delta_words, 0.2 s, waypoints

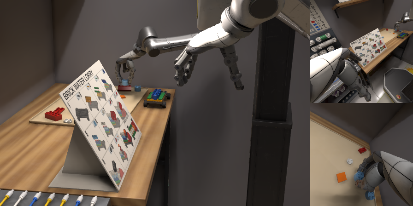R -125 506 1960, 0 100 1, -88 -1 48, 23, tips 15 29 134, 26 69 135, 6 68 135, -11 45 62. L 128 233 929, 15 94 30, 90 0 -44, 104, tips 9 10 133, 25 -112 135, 6 -113 135, -11 -113 131. Base. Camera 578, 1 30 95, 100 -2 0

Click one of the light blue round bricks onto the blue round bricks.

R right 35 up 16 near 43 cw 1 close 15t503536486i497482494m499482491r500500499 L right 0i500500500 B500500500
